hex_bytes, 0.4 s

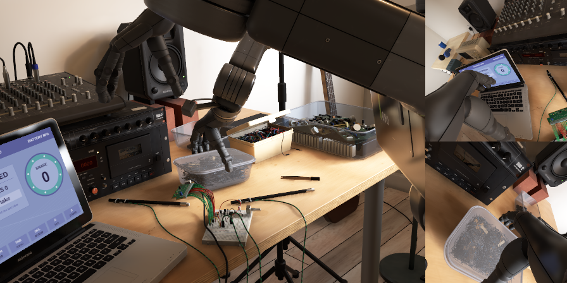R -28 381 967, 5 100 4, -55 -1 84, 96, tips 15 -22 118, 21 116 119, 4 116 119, -13 114 118, -28 109 99. L -128 156 729, 0 100 0, 100 0 -7, 96, tips 15 12 123, 21 -106 124, 4 -106 125, -13 -107 122, -28 -104 102. Camera 442, -2 33 94, 100 7 0

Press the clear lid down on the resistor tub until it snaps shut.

81995682E7FB7FA72D000800800800800800800800800800800800800800800800800800800800800800000800800800800800800800800800800800800800800800
